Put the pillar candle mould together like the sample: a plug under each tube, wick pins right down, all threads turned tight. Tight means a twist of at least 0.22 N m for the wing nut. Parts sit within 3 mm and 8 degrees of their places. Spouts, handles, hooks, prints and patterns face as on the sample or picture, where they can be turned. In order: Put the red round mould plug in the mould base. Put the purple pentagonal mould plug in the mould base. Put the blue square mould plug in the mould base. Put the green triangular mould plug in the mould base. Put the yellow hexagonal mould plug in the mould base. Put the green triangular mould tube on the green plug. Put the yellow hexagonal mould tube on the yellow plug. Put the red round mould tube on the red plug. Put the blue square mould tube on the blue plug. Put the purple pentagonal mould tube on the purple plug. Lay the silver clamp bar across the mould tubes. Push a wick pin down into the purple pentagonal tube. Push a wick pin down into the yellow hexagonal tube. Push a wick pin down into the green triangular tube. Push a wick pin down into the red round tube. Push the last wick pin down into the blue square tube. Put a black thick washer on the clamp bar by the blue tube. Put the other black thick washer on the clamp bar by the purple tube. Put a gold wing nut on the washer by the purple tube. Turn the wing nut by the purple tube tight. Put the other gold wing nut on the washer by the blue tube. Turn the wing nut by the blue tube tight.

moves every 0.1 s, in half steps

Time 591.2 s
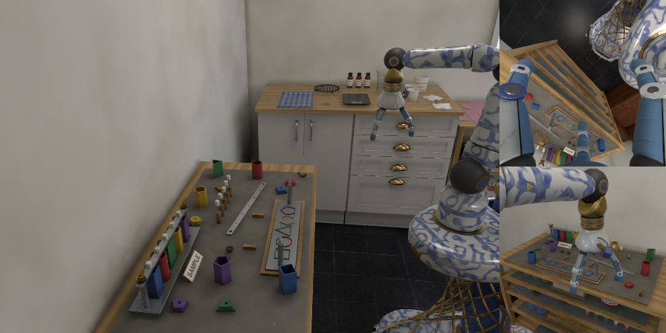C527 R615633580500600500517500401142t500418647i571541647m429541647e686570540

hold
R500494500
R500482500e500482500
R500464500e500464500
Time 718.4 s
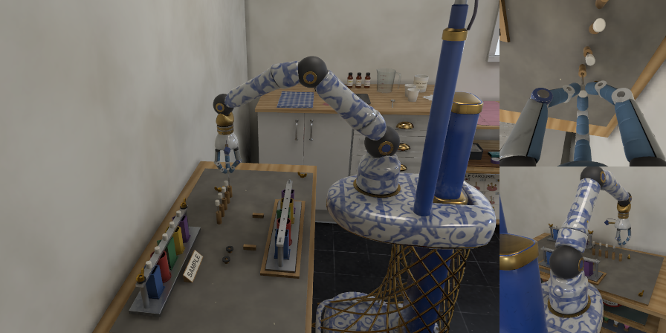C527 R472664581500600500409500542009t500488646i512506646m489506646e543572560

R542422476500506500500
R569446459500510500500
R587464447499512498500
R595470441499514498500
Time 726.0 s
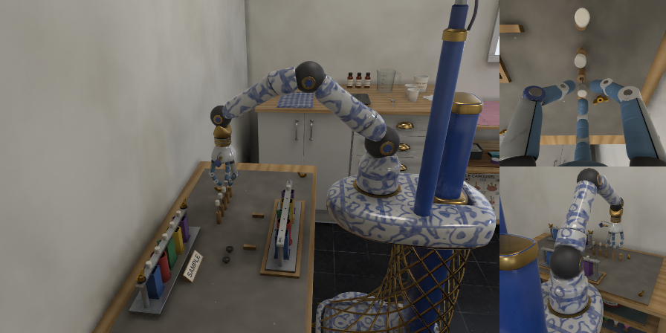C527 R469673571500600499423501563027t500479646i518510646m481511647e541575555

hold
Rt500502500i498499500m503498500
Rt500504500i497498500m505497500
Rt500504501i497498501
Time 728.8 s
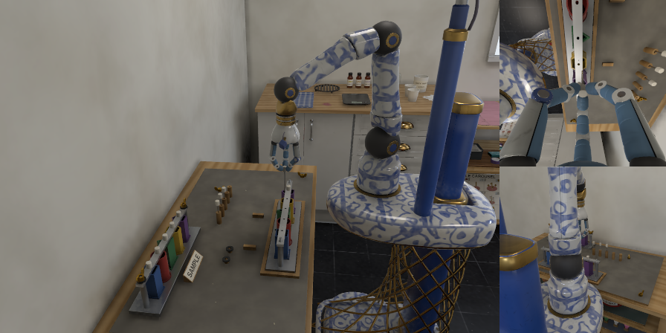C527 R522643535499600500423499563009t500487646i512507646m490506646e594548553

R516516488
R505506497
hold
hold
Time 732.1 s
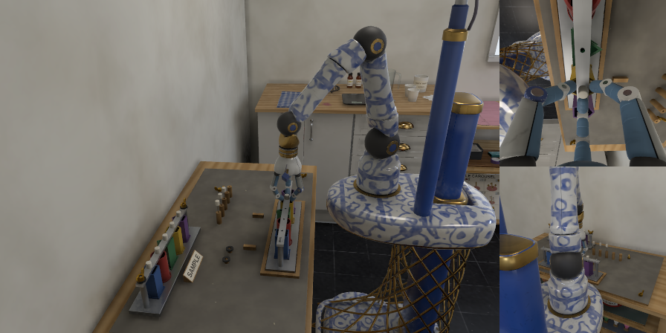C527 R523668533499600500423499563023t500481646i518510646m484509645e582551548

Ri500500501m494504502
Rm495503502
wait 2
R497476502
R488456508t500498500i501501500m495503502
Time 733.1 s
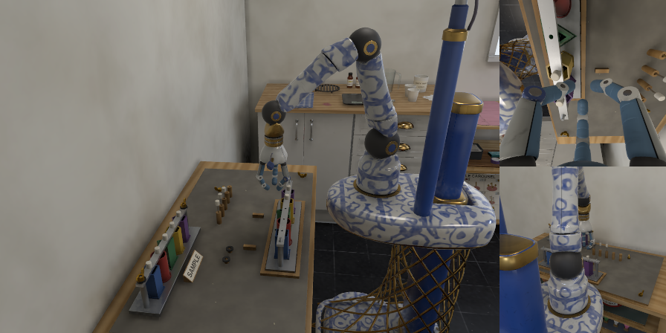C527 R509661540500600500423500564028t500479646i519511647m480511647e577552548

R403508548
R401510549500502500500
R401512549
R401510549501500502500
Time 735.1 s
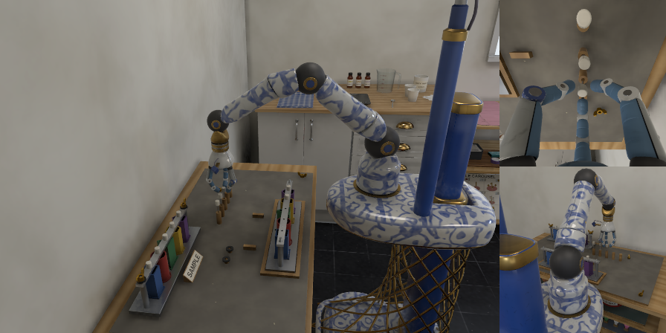C527 R468674560501600499423501563027t500479646i519511647m481511647e540575552

hold
Rt500502500i497498500m503499500
Rt500505500i495497500m505498500
Rm504498500
Rt500505500i495497500m504497500
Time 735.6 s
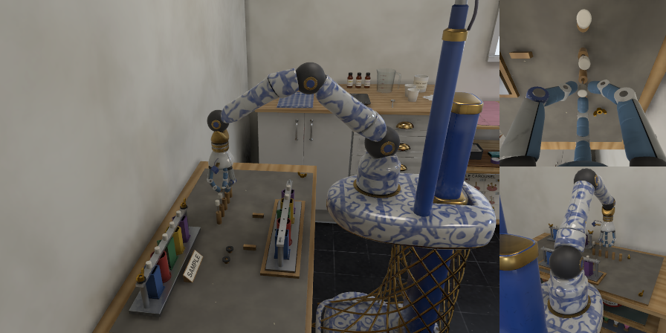C527 R468673560501600499423501563018t500483646i514509647m485509647e541575552

Rt500505500i495497500m504497500
Rt500505500i495497500m505497500
Rt500505500i494497499m505497500
Rt500503498i495497497m505497497
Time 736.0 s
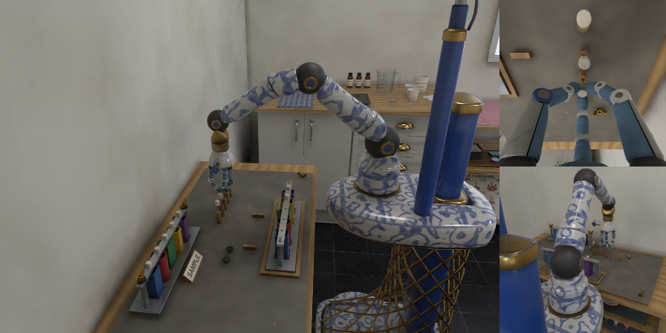C527 R468673560501600499423501563012t500486647i511507648m487507648e541575552

Rt500507496i489493493m511494493
Rt500512493i483490489m516491489
R500496500t500513493i483490489
R500478500
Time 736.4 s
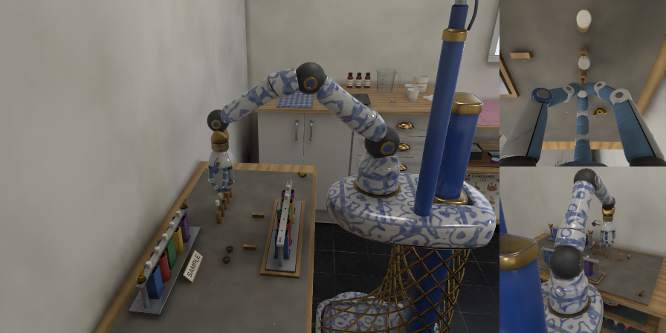C527 R468673559501600499423501563009t500487646i510506647m489506646e541575552

R502454499
R507430496t500512494
R515418490
R538434471
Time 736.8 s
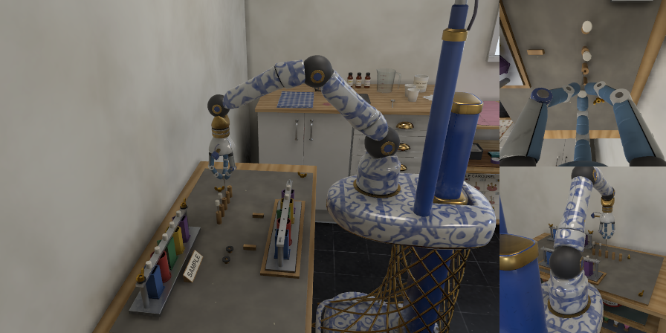C527 R469660558500600499423501563009t500487646i510506647m489506646e546570552

R564458452
R578470441
R580472439
R579474438
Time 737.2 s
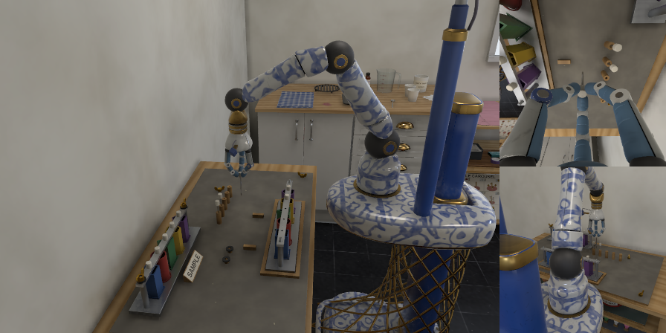C527 R486652546500600500423500563009t500487646i510506647m489506646e560560548

R579474438
R579474438
R580474439
R580474439
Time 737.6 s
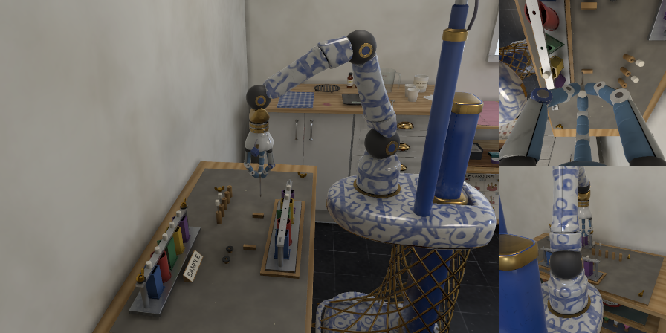C527 R503646533500600500423500563009t500487646i510506647m489506646e575553547

R578474441
R576474440
R570480446
R549498462
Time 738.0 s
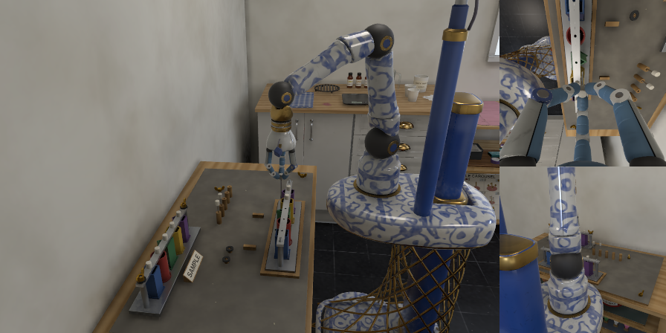C527 R518642521500600500423500563009t500487646i510506647m489506646e588549549

R527516478
R509516492
hold
R500500500
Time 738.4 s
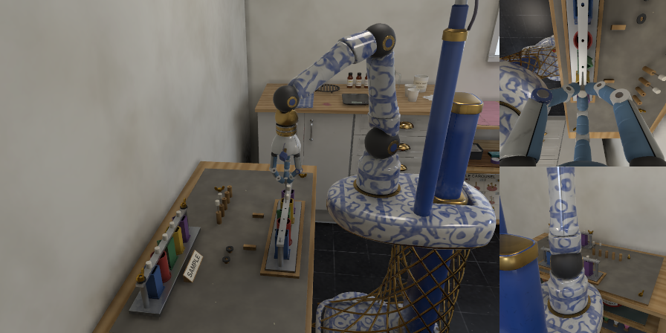C527 R521644519501600500423501563009t500487646i510506647m489506646e589549549

hold
hold
hold
R499510498497500499500
R498518494496500500500
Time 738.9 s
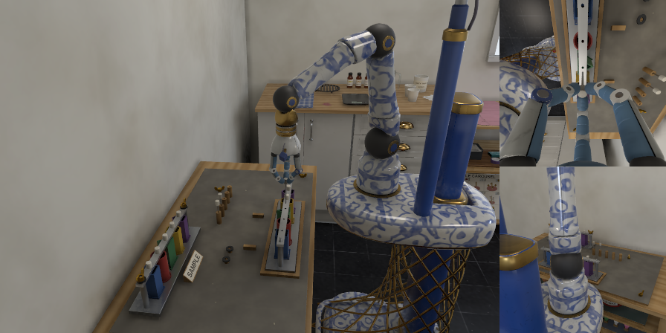C527 R520644519501600499423501563009t500487646i510506647m489506646e589549548

R498520497
R499516498
R500514500
R500512500
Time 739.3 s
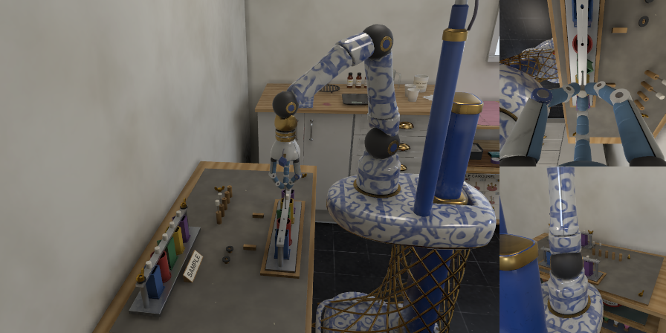C527 R520648518501600498423502563009t500487646i510506647m489506646e587549548

hold
R500502500
hold
hold
R500518500
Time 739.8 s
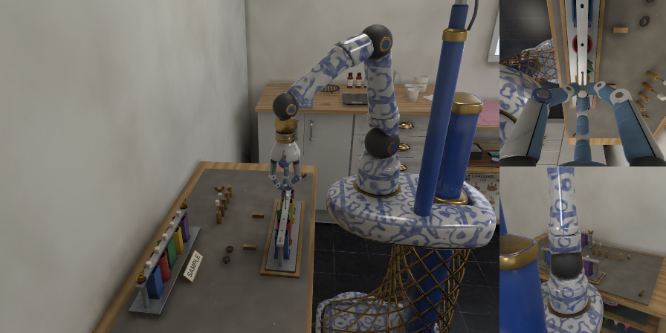C527 R520650518501600498423502563009t500487646i510506647m489506646e587550548

R500538500
R500552500
R500552500
R500546500
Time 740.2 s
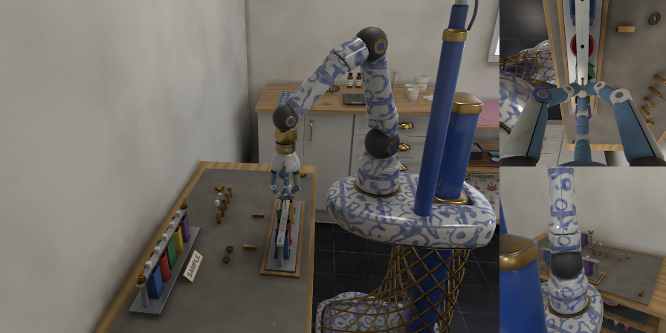C527 R520658518501600498423502563009t500487646i510506647m489506646e582551545

R500536500
R500526500
R500518500
R500516500i484490490m514491491
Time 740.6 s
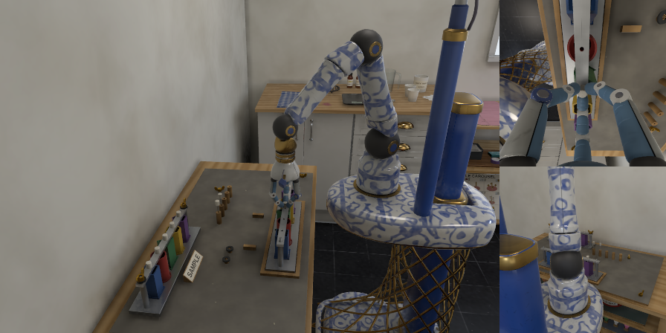C527 R520666518501600498423502563009t500487646i510506647m489506646e579552544

R501514502t500509495i488492492m511493493
R501508502t500503499i496497498m504498498
Rt500499500i501500500m500501500
R500504500t500499500i501501500m499501500
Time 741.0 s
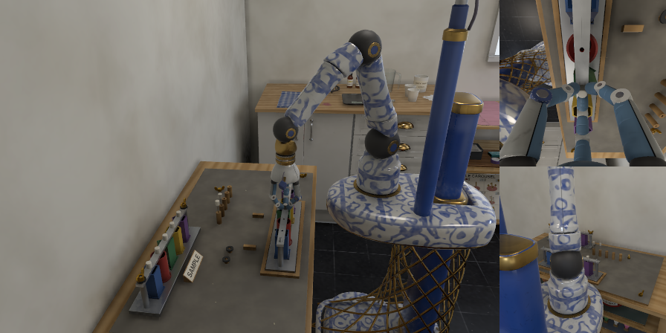C527 R520667518501600498423502563011t500486646i511506647m488507646e578552543

Rt500498500i501501500m498501500
Rt500498500i502501500m498501500
Rt500495500i506504500m495503500
Ri507504500m495503501
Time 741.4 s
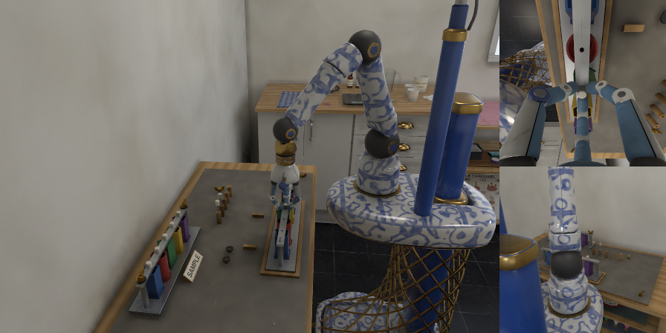C527 R520668518501600498423502563016t500483647i513508647m486508646e578552543

Rm494503501
Ri502501500m495503501
hold
Ri499499500m496502501
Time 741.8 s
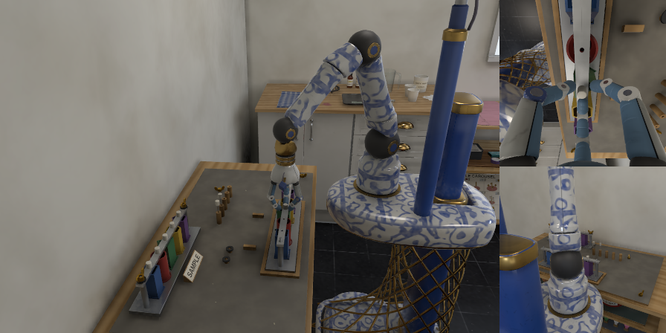C527 R520668518501600498423502563025t500480646i518510647m482510646e578552543

hold
hold
R497476502m498502502
R488456508t500499500i501501500m497502502
R461458525m500500501
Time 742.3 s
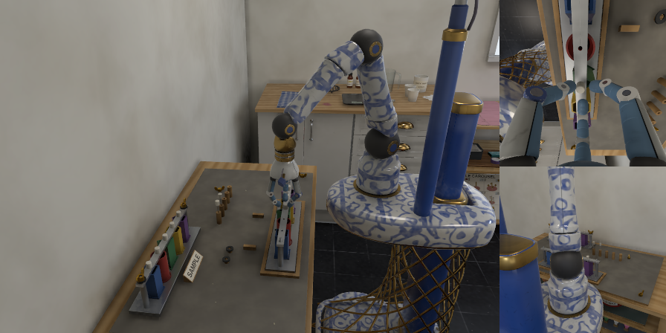C527 R519663519501600498423502563027t500480646i518510647m479512648e580552544

R427478542t500499500m502499499
R406496553502502499500e443520489
R402506555
R407508555
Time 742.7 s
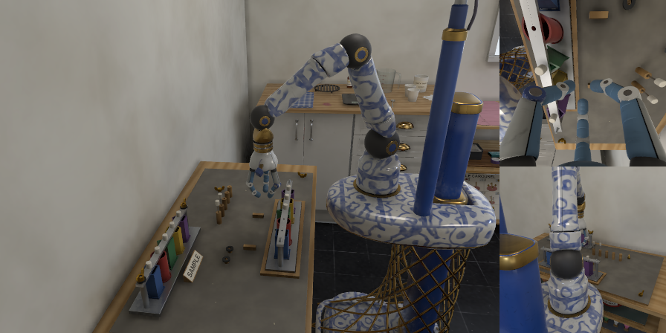C527 R504661527501600498423502564027t500479647i518511647m481511647e569555543

R405510556501500502500
R403510557
R403510557
R405510556501500502500
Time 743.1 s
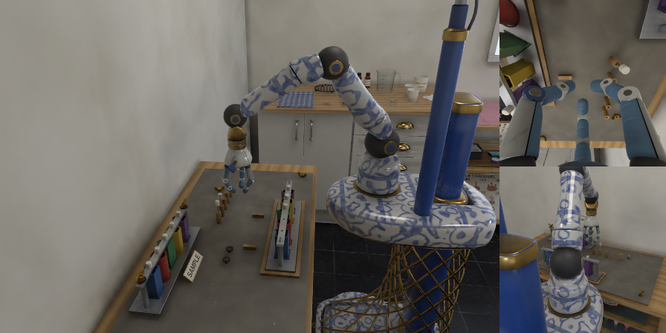C527 R481663540502600498423502564027t500479647i518511647m481511647e554564545

R412510552504500502500
R429508538
R452504526
R475502513
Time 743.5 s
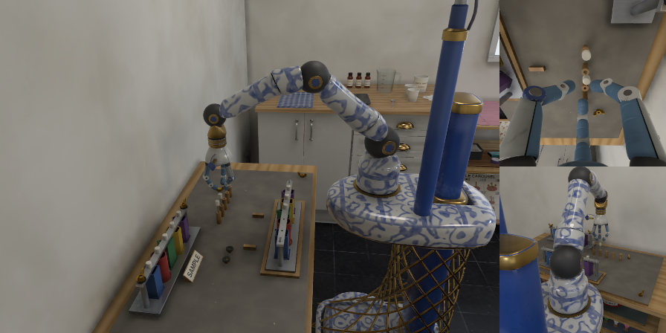C527 R466665549501600500423501564027t500479647i518511647m481511647e542574547

hold
hold
hold
hold
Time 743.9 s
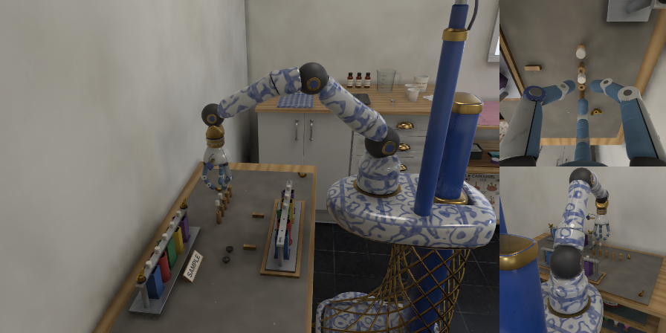C527 R465665550501600500423501564027t500479647i518511647m481511647e542575548

R502520496
R502540492
R500544493
R499534498498500501500
